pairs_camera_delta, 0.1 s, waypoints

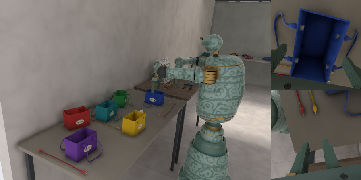R 375 -49 1902, -13 98 17, -90 -19 40, 26. L 181 -2 1828, -7 95 31, 48 -25 84, 110. Base. Camera 688, 6 -95 -31

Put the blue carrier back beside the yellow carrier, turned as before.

R: position x=+0 y=+0 z=+0 rotation rx=+0.1 ry=+0.5 rz=+0.0 | L: position x=-1 y=+33 z=+10 rotation rx=+0.1 ry=-0.5 rz=-0.3 | base forward=+0 left=+0 turn_left=+0.0
